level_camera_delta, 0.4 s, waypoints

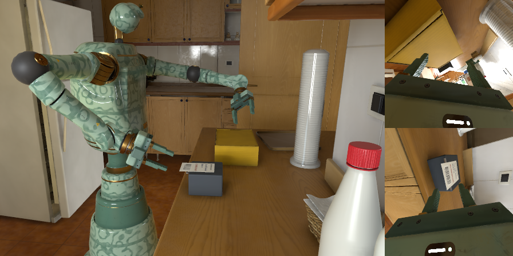R -85 345 900, 91 41 3, 41 -91 -1, 46. L 240 289 1327, -1 68 -73, 63 -57 -53, 95. Base. Camera 451, 0 25 97, 100 0 0

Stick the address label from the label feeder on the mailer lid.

R500500500500500499500 L497493489513519474500 B500500500
